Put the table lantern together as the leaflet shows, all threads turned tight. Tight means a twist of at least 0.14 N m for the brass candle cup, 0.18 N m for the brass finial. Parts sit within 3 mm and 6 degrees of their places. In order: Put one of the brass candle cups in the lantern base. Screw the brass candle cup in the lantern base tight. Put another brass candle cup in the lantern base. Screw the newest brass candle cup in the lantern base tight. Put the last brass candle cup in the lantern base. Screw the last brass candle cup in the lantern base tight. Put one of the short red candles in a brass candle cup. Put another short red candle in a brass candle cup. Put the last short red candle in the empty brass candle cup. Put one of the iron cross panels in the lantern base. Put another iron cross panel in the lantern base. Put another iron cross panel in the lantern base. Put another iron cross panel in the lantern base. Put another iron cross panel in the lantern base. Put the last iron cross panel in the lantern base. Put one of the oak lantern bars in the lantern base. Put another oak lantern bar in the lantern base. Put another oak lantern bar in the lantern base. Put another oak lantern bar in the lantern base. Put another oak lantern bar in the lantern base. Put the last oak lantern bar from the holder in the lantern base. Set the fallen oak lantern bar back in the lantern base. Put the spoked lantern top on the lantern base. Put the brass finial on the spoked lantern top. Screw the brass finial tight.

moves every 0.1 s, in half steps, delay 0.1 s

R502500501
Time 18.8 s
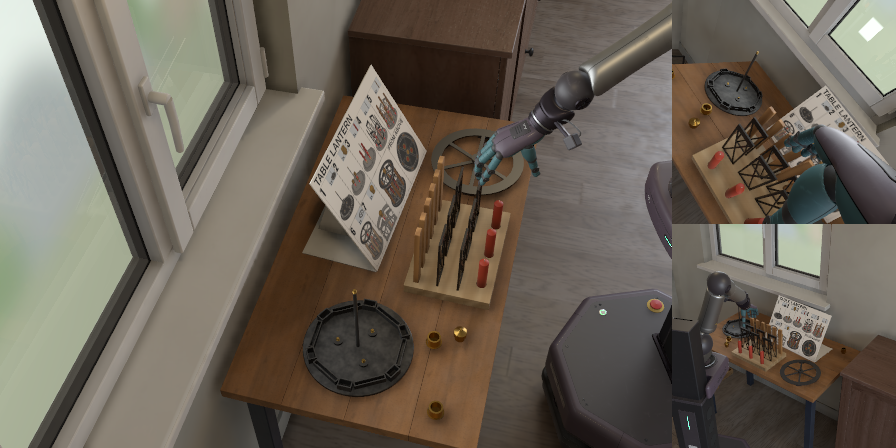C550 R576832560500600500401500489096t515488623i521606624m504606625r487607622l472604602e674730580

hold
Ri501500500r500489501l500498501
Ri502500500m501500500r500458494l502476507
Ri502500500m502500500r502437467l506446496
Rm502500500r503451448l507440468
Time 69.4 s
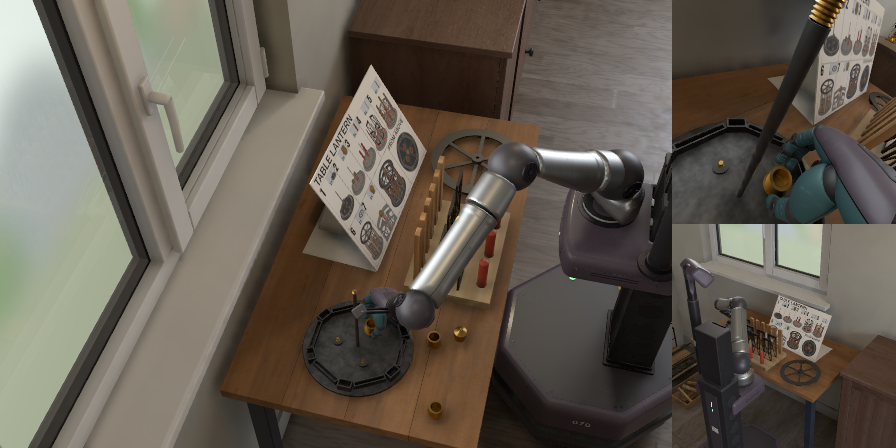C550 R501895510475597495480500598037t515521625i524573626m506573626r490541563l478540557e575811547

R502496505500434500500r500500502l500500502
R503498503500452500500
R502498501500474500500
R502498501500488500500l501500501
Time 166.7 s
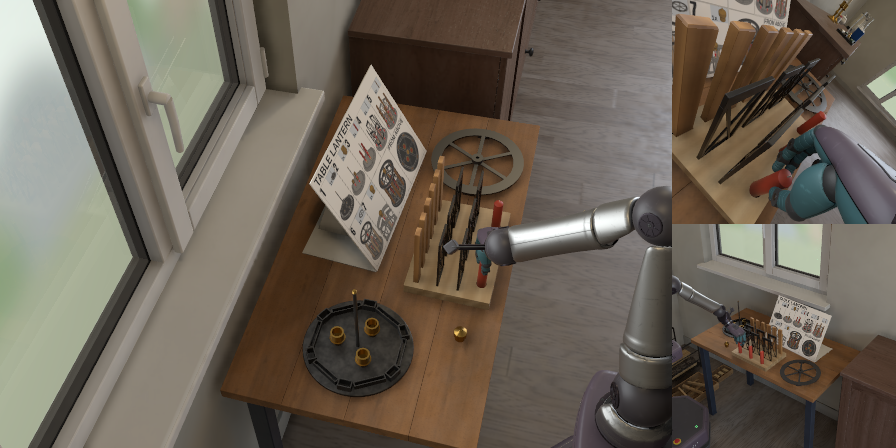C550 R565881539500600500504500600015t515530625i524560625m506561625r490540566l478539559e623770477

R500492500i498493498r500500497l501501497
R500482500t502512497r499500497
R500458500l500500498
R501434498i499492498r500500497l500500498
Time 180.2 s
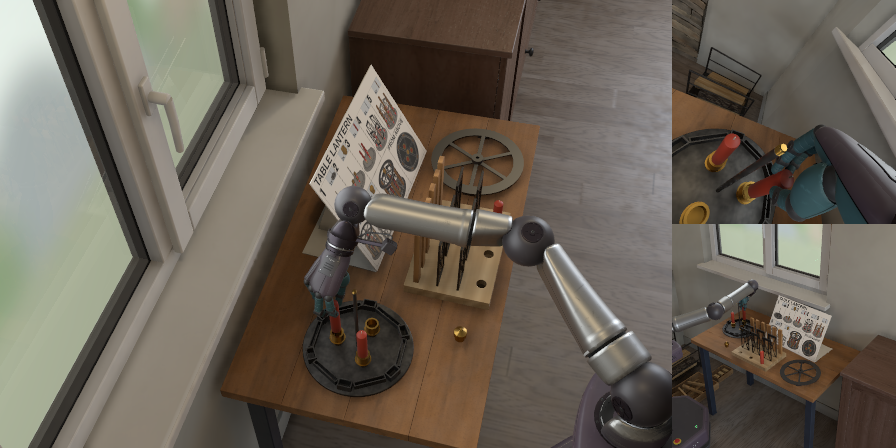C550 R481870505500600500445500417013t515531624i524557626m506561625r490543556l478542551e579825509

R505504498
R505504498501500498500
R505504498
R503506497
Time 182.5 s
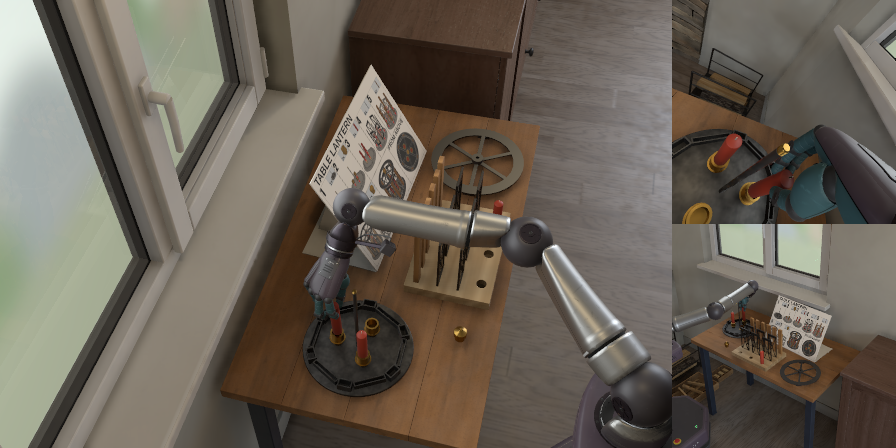C550 R481871504502600500445501417013t515531624i524557626m506561625r490543556l478542551e578825509

R501510498
hold
R503504499
hold
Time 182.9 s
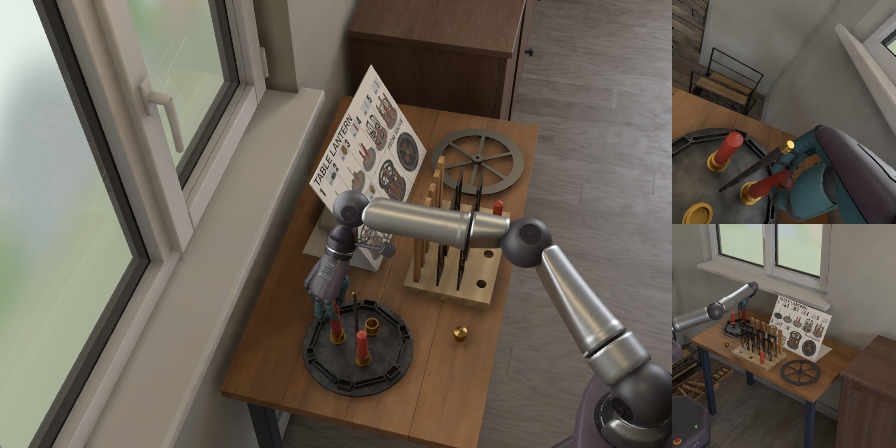C550 R481873504502600500445501417013t515531624i524557626m506561625r490543556l478542551e578826509

Rt504516495m500494498
hold
R501500498
R501510498
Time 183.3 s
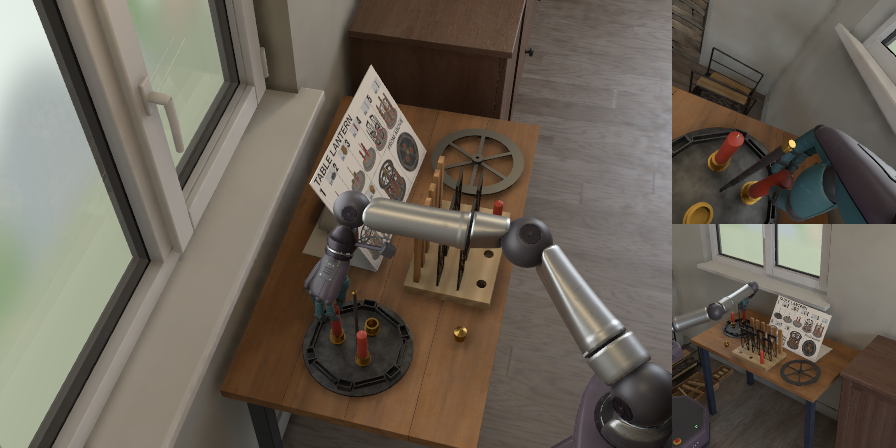C550 R481873504502600500445501417013t516531624i524557626m506561625r490543556l478542551e578826509

R501522498
R503524499t502515496
R503518499
R503508499
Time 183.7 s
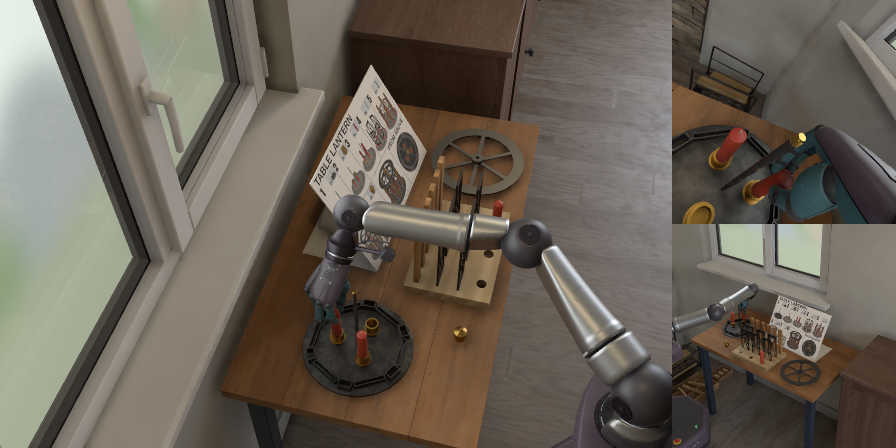C550 R481876504502600500445501417013t516531624i524557626m506561625r490543556l478542551e578827510

hold
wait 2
Rt501508498i499495499m500497499
Rt500500499i500499500m500499500
Rt500498500i500502500m500502500
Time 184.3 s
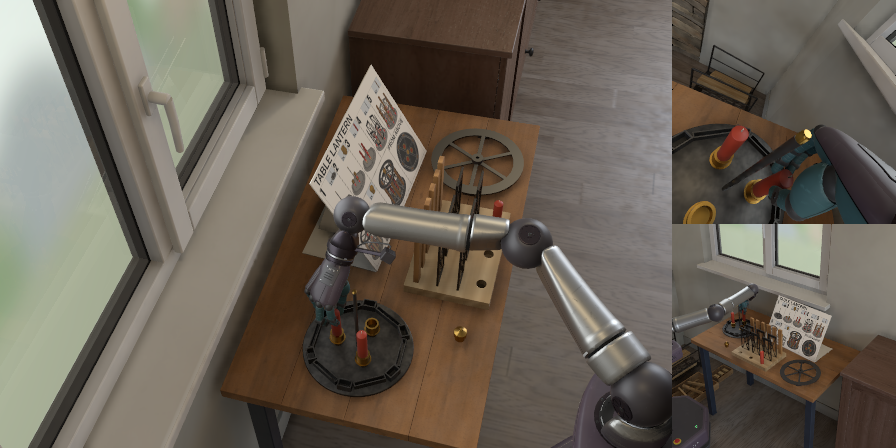C550 R481877504502600500445501417014t516530625i525558626m506561625r490543556l478542551e579828510

Rt500496500i500504500m500504500
Rt500491500i500513500m500511500r500499502l500499501
Rt500488500i499516499m500514500r501496503l501498505
Rt500493500m500510500r500499505l500499503
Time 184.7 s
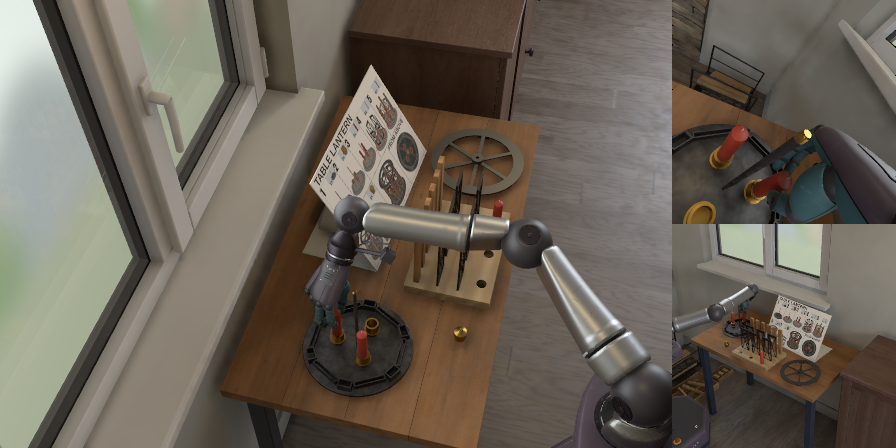C550 R481877504502600500445501417030t515523625i525567626m506569625r490542557l478541552e578828510

Rm500504500r500499503l501498503
Rr500501505l501498503
hold
R501496498r500501503
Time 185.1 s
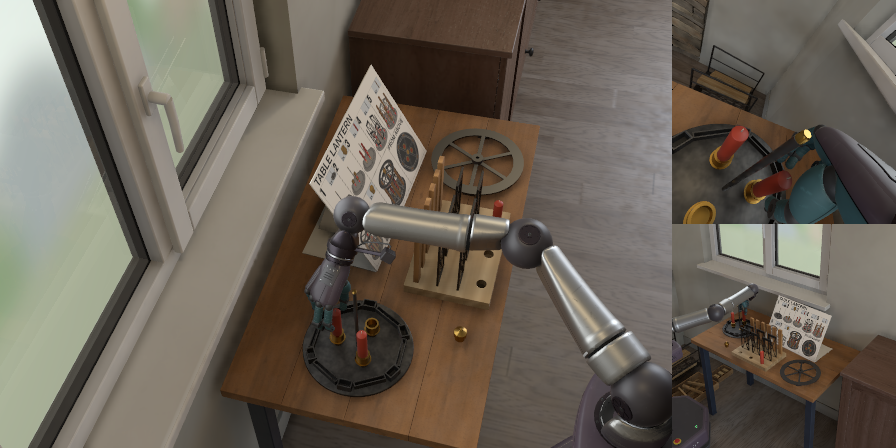C550 R481877504502600500445501417043t515518625i524576625m506576625r490541563l479539557e578828510

R501490498r500500502l500500502
R502470501
R505444504500502500500
R514418514500510500500r500499501l500501501
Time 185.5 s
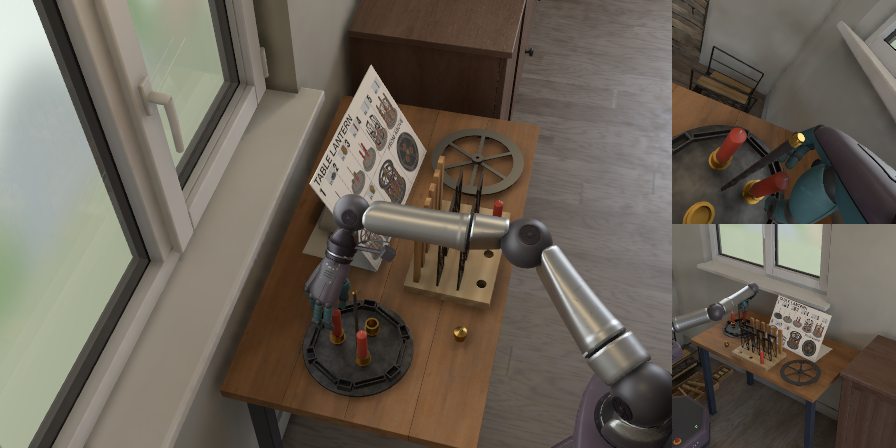C550 R481874504502600500445501417043t515518625i524576625m506576625r490541565l478538559e578827510

R528400534500526500500e539452504
R549392562500546500500e573442517
R569388588500564500500e604430520
R584400605502578501500e624424517
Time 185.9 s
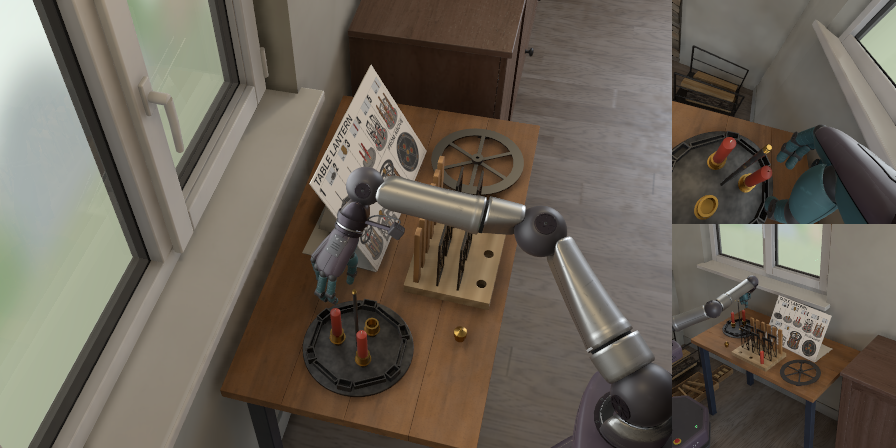C550 R487857512502600499431501428043t515518625i524576625m506576625r490540566l478539560e584819510

R592416612502586501500
R599444612499588502500
R602468609499590502500
R605486606500590500500
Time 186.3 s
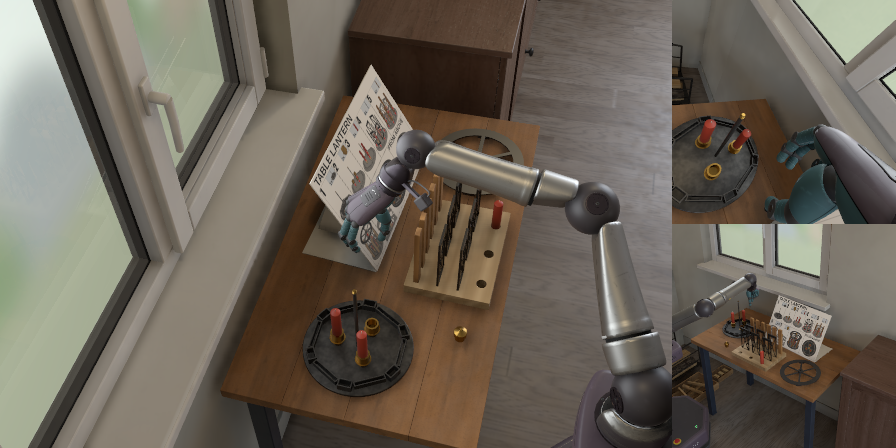C550 R503844531501600499404501472043t515518625i524576625m506576625r490540566l478539560e607806512

R607496603500590500500e600436461
R611498598500588500500e585436451
R615500593502588501500e570434441
R619498588503588499500e552430432
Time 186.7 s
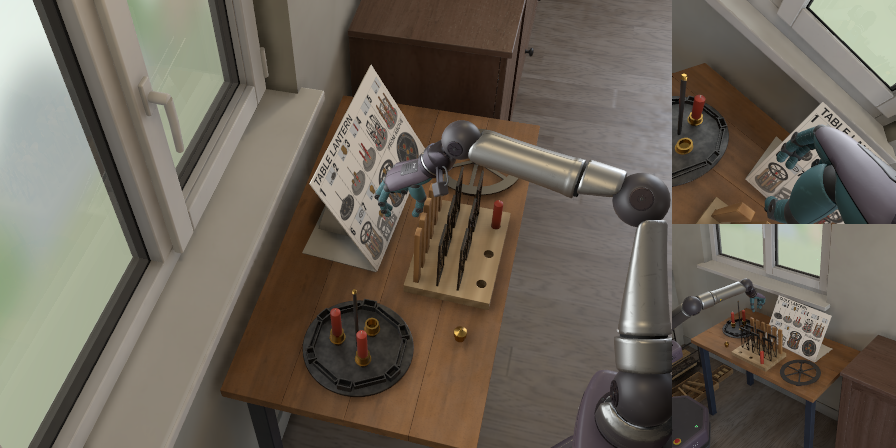C550 R521843550500600498403501526043t515518625i524576625m506575625r490540566l478539560e625794506

R623498583503590499500e534432427
R627498578501590498500
R628498574500590500500
R631500571500590500500
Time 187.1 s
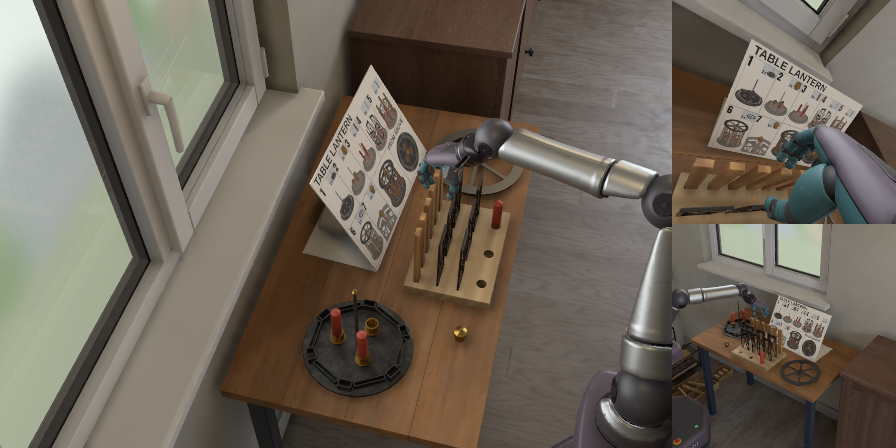C550 R543843565500600499431501572043t515518625i524576625m506575625r490540566l478539560e633782494

R635504568503590499500
R630524562503586499500e480476467
R621554554501578498500
R597584543501562498500
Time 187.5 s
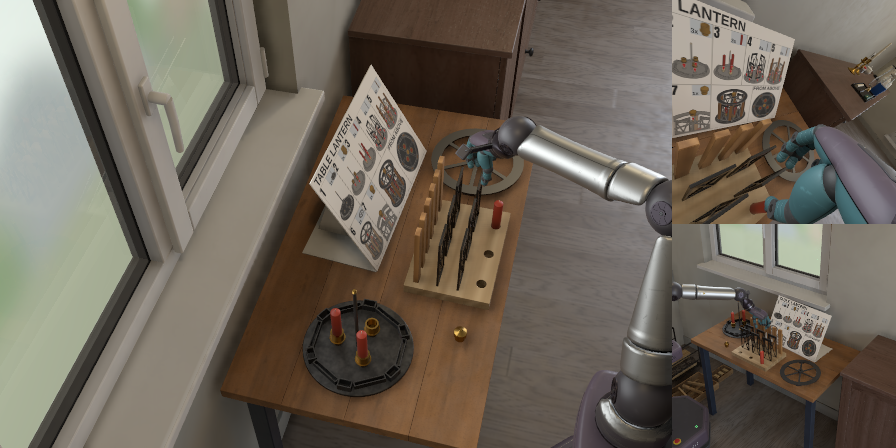C550 R566846577499600499477500597043t515518625i524576625m506575625r490540566l478539560e631775484

R566600529501544498500
R535608515501524498500
R515608506501512498500e480524535
R504594500
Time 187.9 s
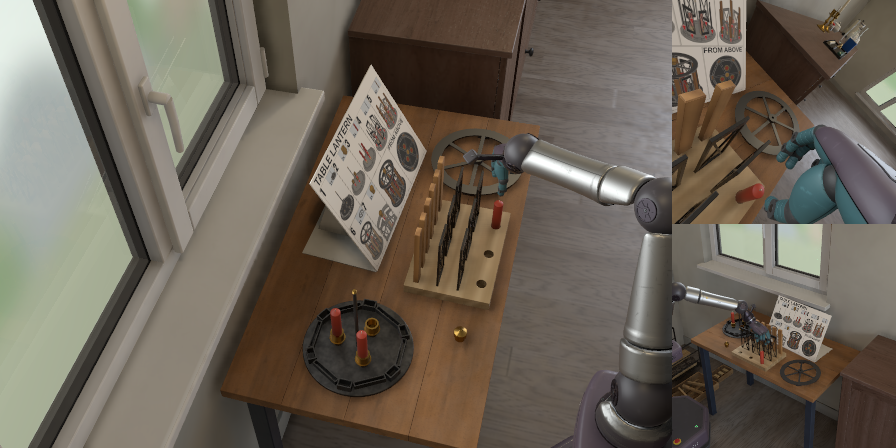C550 R577863582500600499503501600043t515518625i524576625m506576625r490540566l478539560e627776487

R501570496
R500540496
R501518496
R501504498
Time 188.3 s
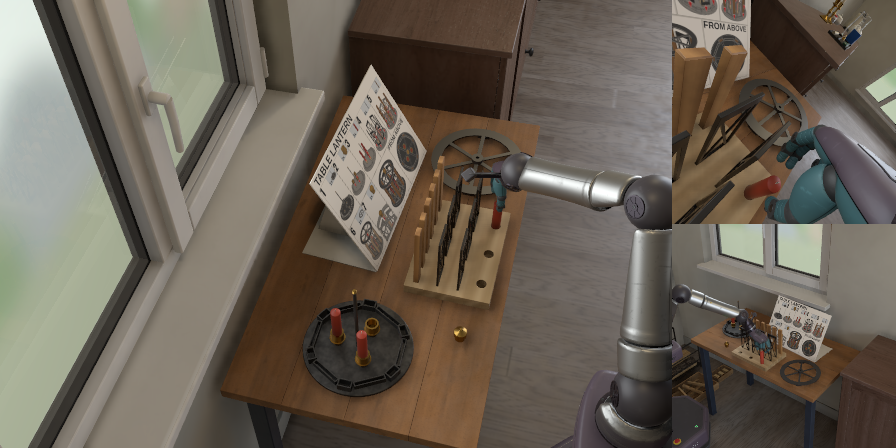C550 R577875582500600500504500600043t515518625i524576625m506575625r490540566l478539560e624780491

hold
hold
R503504499t500505500i500496501m500495500
R505510498
R505520498t500505500i500495500m500495500
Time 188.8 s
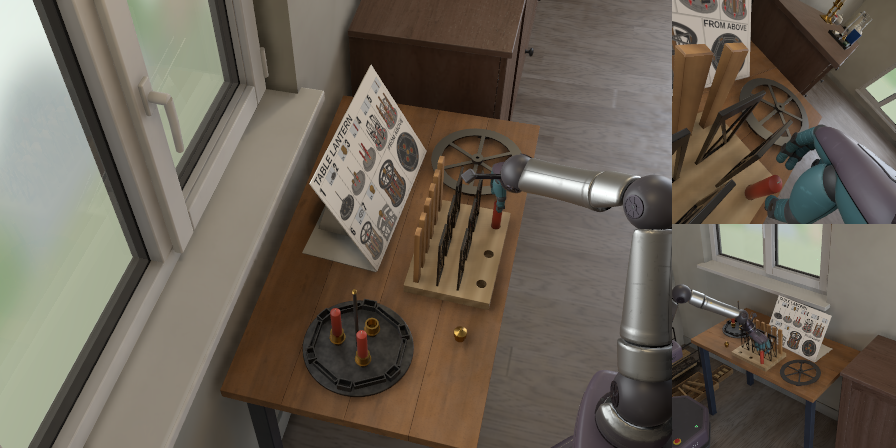C550 R578876582500600500504500600038t515520625i524574626m506573626r490540566l478539560e624780492

R503524497t500505500i500493500m500495500
R501524498t500505500i500493500m500495500
R501520498t500505500i500494500m500495500
R501512498t500505500i500493500m500495500
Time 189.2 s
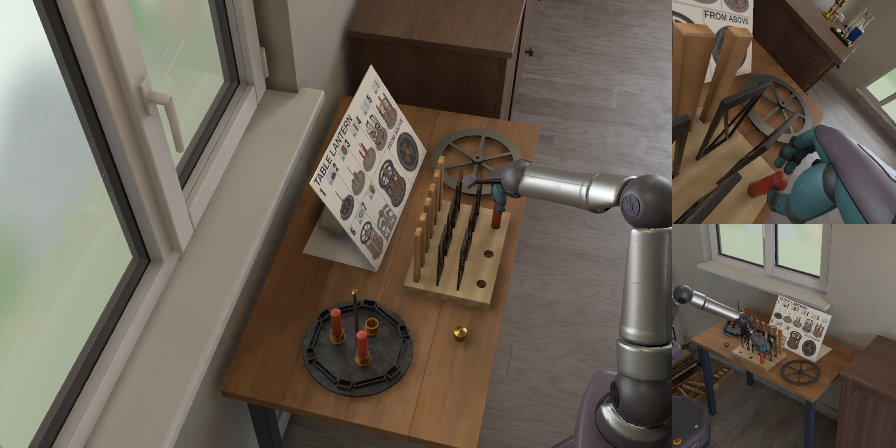C550 R578880582500600500504500600025t515526625i524566626m506566626r490540566l478539560e623781493

Rt500505500i500493500m500495500
Rt499505500i500493500m500495500
Rt500500499i500499499m500494499
Rt500500499m500494500
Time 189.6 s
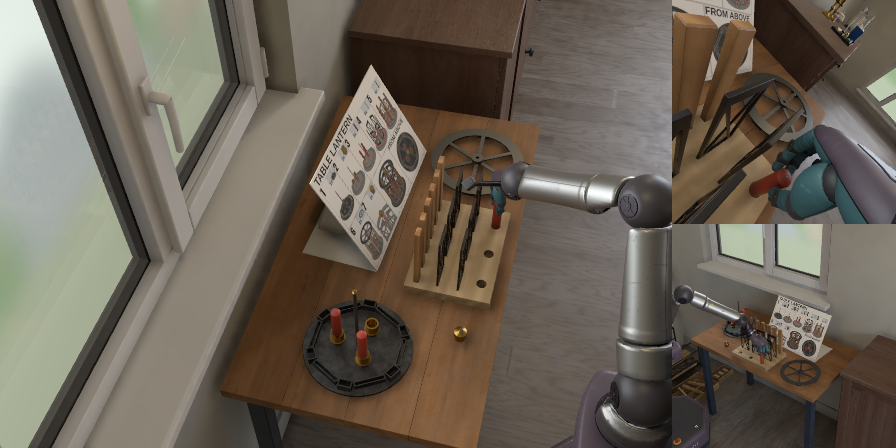C550 R578881582500600500504500600016t515529625i524560627m506561626r490540566l478539560e623781493

Rt501507499i499495499m500499500
Rt501514497i499492498m500499498r500500498l501500498
Rt501516496i499491498m500498497r500500497
R501492498t501514497m500496498r500500497l501500497
